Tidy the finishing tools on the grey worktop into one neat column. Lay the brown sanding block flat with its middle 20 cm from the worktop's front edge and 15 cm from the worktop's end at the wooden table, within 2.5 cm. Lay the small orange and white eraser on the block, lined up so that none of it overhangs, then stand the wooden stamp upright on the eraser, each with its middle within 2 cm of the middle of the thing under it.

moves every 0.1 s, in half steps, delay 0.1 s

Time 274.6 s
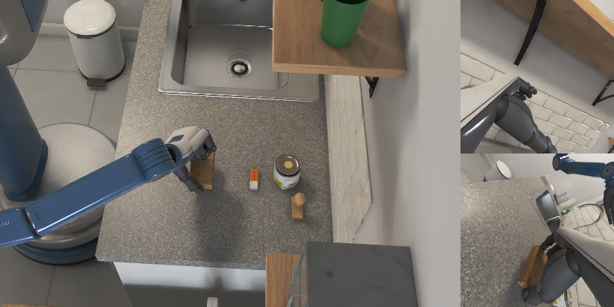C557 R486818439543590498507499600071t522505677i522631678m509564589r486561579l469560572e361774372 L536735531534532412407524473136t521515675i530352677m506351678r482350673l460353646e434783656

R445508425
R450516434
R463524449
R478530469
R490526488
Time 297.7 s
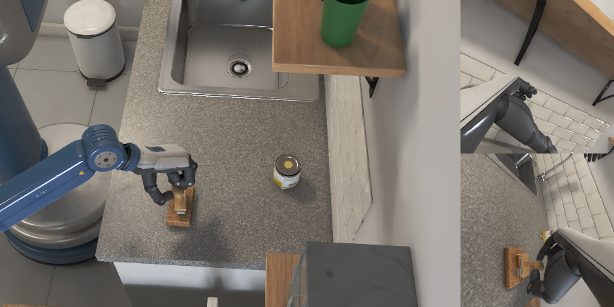C557 R476808417530589465576500565013t525542654i525588656m509564589r485561579l469560572e339781376 L536735531534533412407524473136t521515675i530352677m506351678r482350673l460353646e434783655

R499502503
R499504503
R499496503
hold
R498496501
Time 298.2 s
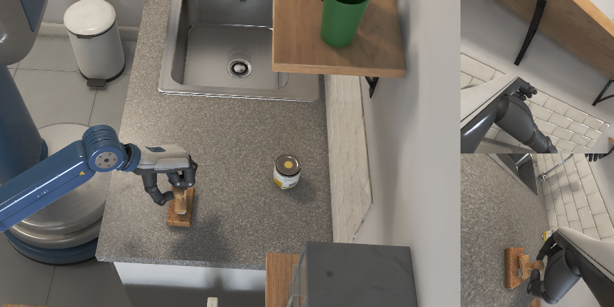C557 R476809417530589465576500565013t524542654i525588656m509564589r485561579l469560572e339781376 L536735531534533412407524473136t521515675i530352677m506351678r482350673l460353646e434783655

hold
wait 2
Rt501505498i501495498
Rt500502499i500498499
Rt500499500i500501500
hold
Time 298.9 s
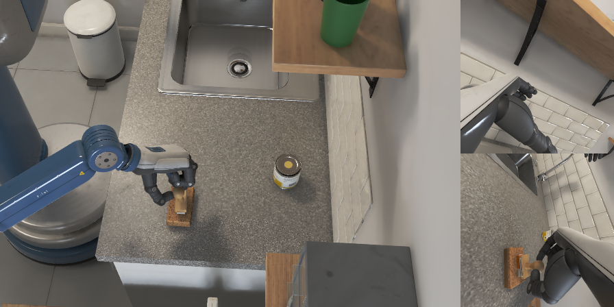C557 R476809417530589465576500565014t524542654i525588656m509564589r485561579l469560572e339781376 L536735531534533412407524473136t521515675i530352677m506351678r482350673l460353646e434783655

Rt500499500i500501500
Rt500499500
Rt500497500i500502500
Rt499493500i499508499m500499504r500499502l500499502
Rt499491501i499511500m500499508r501495505l501497507
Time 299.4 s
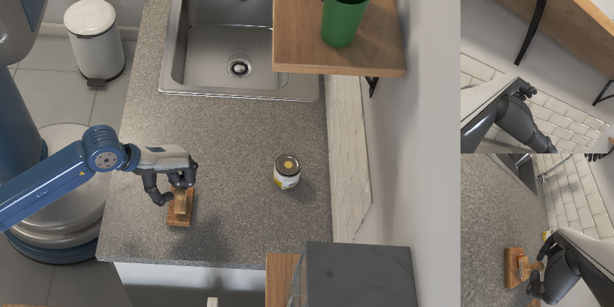C557 R476809417530589465576500565017t524539654i525591657m509564589r485561579l469560572e339781376 L536735531534533412407524473136t521515675i530352677m506351678r482350673l460353646e434783655

Rt498490507i498512504m500499508r500499507l501498505
Rt496491513i498507508m500500509r500499505l501498507
Rt497491517i498506514m500499508r500502506l500500504
Rt500493515i499508515m500499507r500501505l500500502
Rt501493509m500499504l500500502
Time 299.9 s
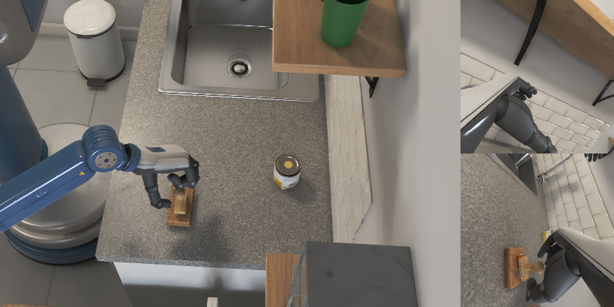C557 R476809417530589465576500565040t520524670i522606668m509562602r486559588l469557581e339781376 L536735531534533412407524473136t521515675i530352677m506351678r482350673l460353646e434783655

Rt501498503i500504505r500500503l501500502
Rm500500501r500499502
Rl501499501
Rt501502499r500499501l500499501
R498494501t501500500r500499501
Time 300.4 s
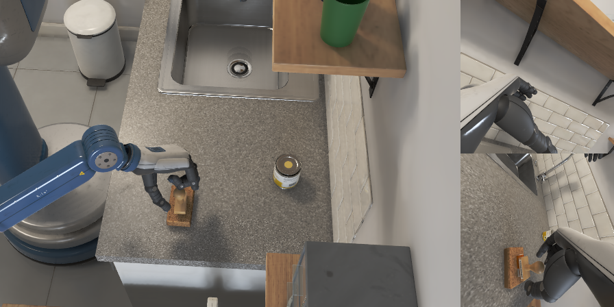C557 R476809417530589465576500565045t521521675i521612676m509562605r486559592l470556583e339781376 L536735531534533412407524473136t521515675i530352677m506351678r482350673l460353646e434783655

R498478501r500499501l501499501
R497456503t500499500
R495428504
R492408507
R476400512
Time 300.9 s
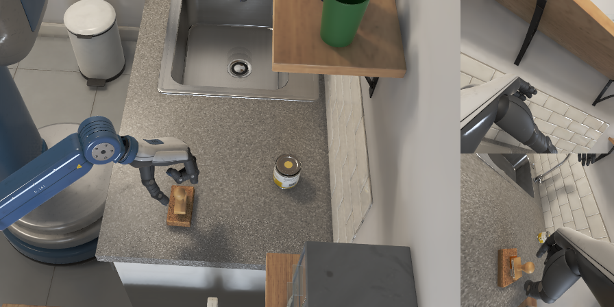C557 R475798417530589465576500565045t522521675i521612676m509562605r486557594l470555584e341778374 L536735531534533412407524473136t521515675i530352677m506351678r482350673l460353646e434783655

R458404521e517466480
R439420527e501480489
R428440533
R438460530
R462474518
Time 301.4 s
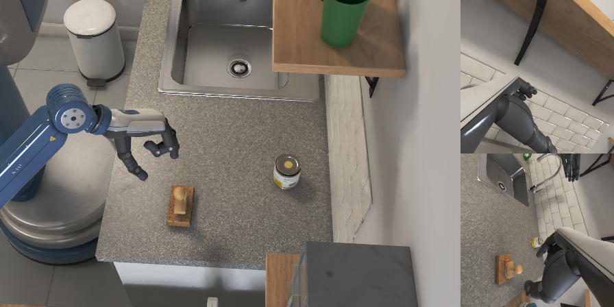C557 R463778422531588465576499565045t522521675i521612676m509562605r486557594l470555584e341772370 L536735531534532412407524473136t521515675i530352677m506351678r482350673l460353646e434783655

R484488509
hold
hold
hold
hold
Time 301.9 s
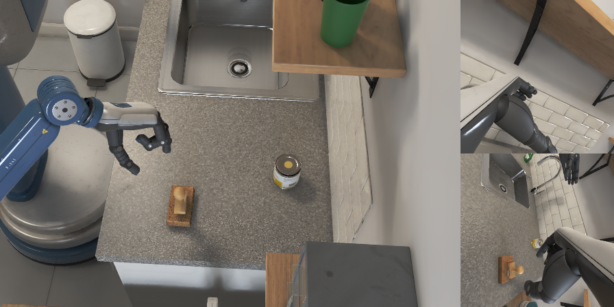C557 R460776424530589465576500565045t522521675i521612676m509562605r486557594l470555584e341771370 L536735531534533412407524473136t521515675i530352677m506351678r482350673l460353646e434783655

hold
hold
hold
hold
hold
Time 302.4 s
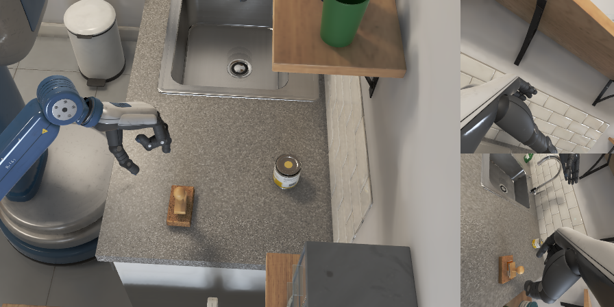C557 R460776424530589465576500565045t522521675i521612676m509562605r486557594l470555584e341771370 L536735531534533412407524473136t521515675i530352677m506351678r482350673l460353646e434783655

hold
hold
hold
hold
hold
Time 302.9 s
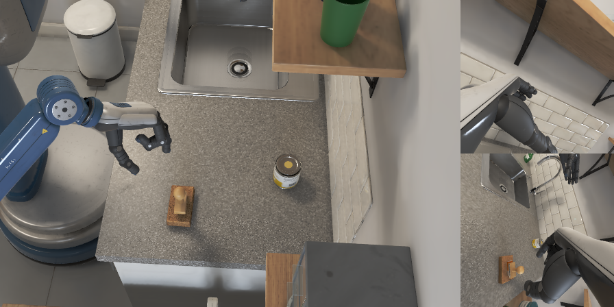C557 R460776424530589465576500565045t522521675i521612676m509562605r486557594l470555584e341771370 L536735531534533412407524473136t521515675i530352677m506351678r482350673l460353646e434783655

done
